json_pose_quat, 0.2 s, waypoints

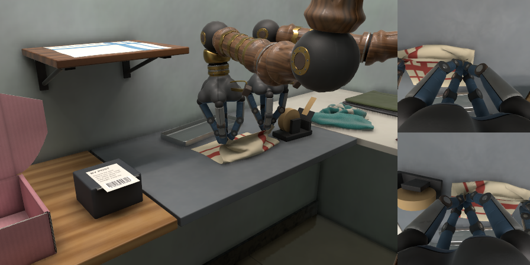R 491 -37 68, -6 -1 -100, 61 79 -4, 0, tips 0 -7 179, 15 3 179, 2 6 182, -11 1 182. L 492 142 70, -10 -2 -99, -71 71 6, 0, tips 0 9 181, 14 -1 181, 3 -8 183, -8 -1 183. Base. Camera -232 771 432, 75 -56 -34, -60 -80 -1
{"right": {"position": [0.491, -0.037, 0.068], "rotation": [0.026, -0.324, -0.946, 0.014], "gripper": 0.000, "thumb": [0.000, -0.007, 0.179], "index": [0.015, 0.003, 0.179], "middle": [0.002, 0.006, 0.182], "ring": [-0.011, 0.001, 0.182]}, "left": {"position": [0.492, 0.142, 0.070], "rotation": [0.051, 0.383, -0.922, -0.009], "gripper": 0.000, "thumb": [0.000, 0.009, 0.181], "index": [0.014, -0.001, 0.181], "middle": [0.003, -0.008, 0.183], "ring": [-0.008, -0.001, 0.183]}, "base": [0.000, 0.000, 0.000]}

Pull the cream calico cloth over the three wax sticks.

{"right": {"position": [0.516, -0.035, 0.047], "rotation": [0.066, -0.315, -0.946, 0.034], "thumb": [0.000, 0.005, 0.172], "index": [-0.003, 0.000, 0.169], "middle": [0.000, -0.015, 0.170], "ring": [0.012, 0.000, 0.168]}, "left": {"position": [0.519, 0.142, 0.046], "rotation": [0.126, 0.381, -0.914, -0.052], "thumb": [0.000, -0.018, 0.163], "index": [-0.024, 0.000, 0.154], "middle": [0.000, 0.031, 0.155], "ring": [0.034, 0.000, 0.154]}}
